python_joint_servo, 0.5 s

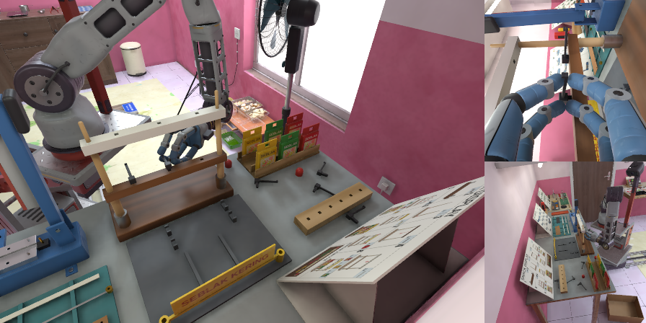R joints -32 50 125 -51 92 -3, 608 -25 158, -11 -99 -2, 1 2 -100, 3, tips 19 -8 147, 18 10 147, -18 7 146, -18 -7 146. Torso joints 415. Base. Camera 946 -460 572, -24 73 -64, 95 32 1
arm.servo_j([-0.564, 0.876, 2.187, -0.898, 1.597, -0.056])
arm.gripper.move(0.003)
arm.move_thumb(0.019, -0.008, 0.147)
arm.move_index(0.018, 0.010, 0.147)
arm.move_middle(-0.018, 0.007, 0.146)
arm.move_ring(-0.018, -0.007, 0.146)
torso.move(0.415)
base.move(0.000, 0.000, 0.000)

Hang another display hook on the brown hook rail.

arm.servo_j([-0.574, 0.882, 2.170, -0.884, 1.604, -0.063])
arm.gripper.move(0.016)
arm.move_thumb(0.019, -0.016, 0.146)
arm.move_index(0.018, 0.016, 0.147)
arm.move_middle(-0.018, 0.014, 0.146)
arm.move_ring(-0.018, -0.014, 0.146)
